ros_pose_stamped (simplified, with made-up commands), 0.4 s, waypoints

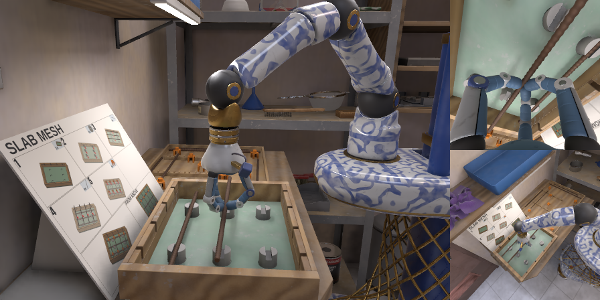R 487 362 73, 1 0 -100, 100 0 1, 3, tips 0 -14 131, 5 5 132, -5 5 132. Base. Camera 448 1049 390, 5 -96 -26, -100 -5 1
pose: {position: {x: 0.4866, y: 0.3617, z: 0.0728}, orientation: {x: 0.707, y: 0.707, z: 0.001, w: 0.002}}
gripper: {position: 0.0028}
thumb: {thumb_x: 0.0000, thumb_y: -0.0141, thumb_z: 0.1313}
index: {index_x: 0.0050, index_y: 0.0049, index_z: 0.1321}
middle: {middle_x: -0.0053, middle_y: 0.0046, middle_z: 0.1323}
base: {forward: 0.0000, left: 0.0000, turn_left: 0.000}

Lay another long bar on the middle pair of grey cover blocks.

pose: {position: {x: 0.4867, y: 0.3619, z: 0.0686}, orientation: {x: 0.707, y: 0.707, z: 0.004, w: 0.000}}
gripper: {position: 0.0140}
thumb: {thumb_x: 0.0000, thumb_y: 0.0042, thumb_z: 0.1167}
index: {index_x: -0.0172, index_y: -0.0102, index_z: 0.1050}
middle: {middle_x: 0.0172, middle_y: -0.0097, middle_z: 0.1052}
